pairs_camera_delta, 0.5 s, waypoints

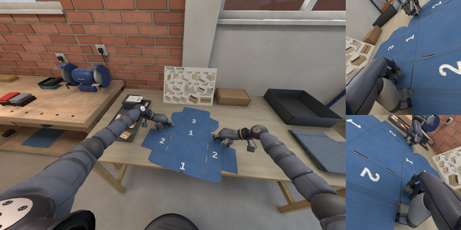R 291 175 716, -15 66 73, -87 -44 22, 16, tips 17 25 107, 17 70 108, 6 43 74, -10 40 66, -22 39 60. L -57 93 805, 17 70 70, -97 25 -1, 16, tips 17 -25 106, 17 -69 107, 6 -43 74, -10 -40 66, -21 -39 60. Base. Head 11 43. Camera 616, 0 -73 -68

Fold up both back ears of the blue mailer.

R: position x=+1 y=+1 z=+4 rotation rx=-0.2 ry=-4.5 rz=-3.7 grip=+4 thumb thumb_x=+2 thumb_y=-4 thumb_z=+1 index index_x=+0 index_y=+0 index_z=+0 middle middle_x=+0 middle_y=+1 middle_z=+0 ring ring_x=+0 ring_y=+0 ring_z=-1 little little_x=+0 little_y=+0 little_z=+0 | L: position x=-9 y=+30 z=-28 rotation rx=-0.3 ry=+8.8 rz=+8.5 grip=+3 thumb thumb_x=+1 thumb_y=+3 thumb_z=+1 index index_x=+0 index_y=+0 index_z=+0 middle middle_x=+0 middle_y=+0 middle_z=+0 ring ring_x=+0 ring_y=+0 ring_z=+1 little little_x=+0 little_y=+0 little_z=+0 | base forward=+0 left=+0 turn_left=+0.0
